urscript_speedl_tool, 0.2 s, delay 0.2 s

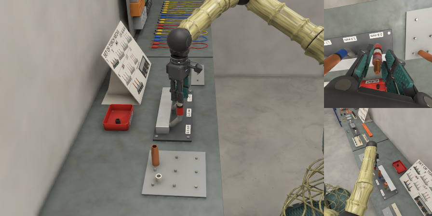R 38 695 1068, 0 100 -1, -51 -1 -86, 29. Base. Camera 879, -3 58 82, 100 5 0

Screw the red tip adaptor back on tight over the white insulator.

speedl(in_tool([-0.002, -0.002, -0.002, -0.02, 0.01, -1.94]), a=5)
rq_move(190)
set_base([0.000, 0.000, 0.00])
